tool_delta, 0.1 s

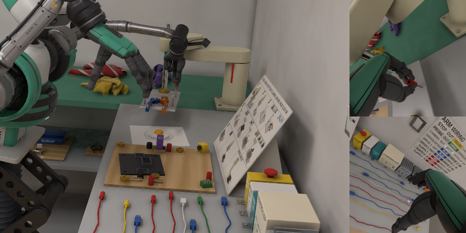R -92 324 1175, 0 100 0, 100 0 -7, 96, tips 15 -12 123, 21 106 124, 4 106 125, -13 107 122, -28 104 102. L 52 558 2194, 0 100 0, 10 0 -100, 6, tips 15 -35 124, 23 -56 125, 7 -56 125, -10 -43 56, -22 -42 51. Base. Camera 713, 2 31 95, 100 -8 0

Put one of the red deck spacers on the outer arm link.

R500500500 L500500505500500500494t502480492i497513495m499509496r500501500l500500500 B500500500
